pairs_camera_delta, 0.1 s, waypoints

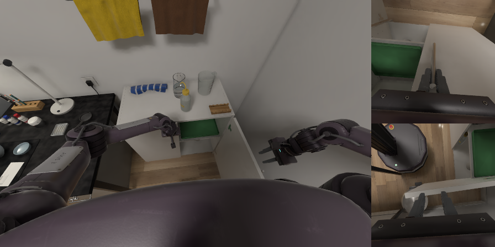R 383 165 606, -27 50 82, -11 -87 49, 35. L -94 75 853, -4 23 97, -99 12 -7, 12. Base. Camera 1039, 0 -54 -84

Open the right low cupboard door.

R: position x=-49 y=-52 z=+4 rotation rx=+12.9 ry=-4.5 rz=+1.6 grip=+3 | L: position x=+1 y=-10 z=-21 rotation rx=+0.2 ry=+0.4 rz=+0.8 grip=+24 | base forward=+0 left=+0 turn_left=+0.0
